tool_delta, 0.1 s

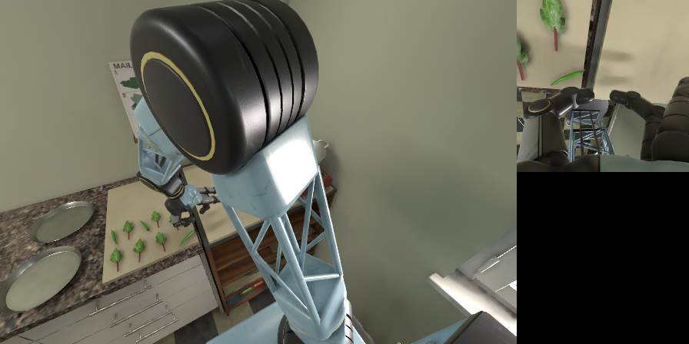R -236 612 487, 16 96 23, 76 -27 60, 24, tips 0 -26 158, 30 124 157, 0 21 160, -30 125 157. Camera 724, 0 63 78, 100 0 0

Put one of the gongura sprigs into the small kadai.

R508461504506497503496t500501499i500500500m500498500r500500501
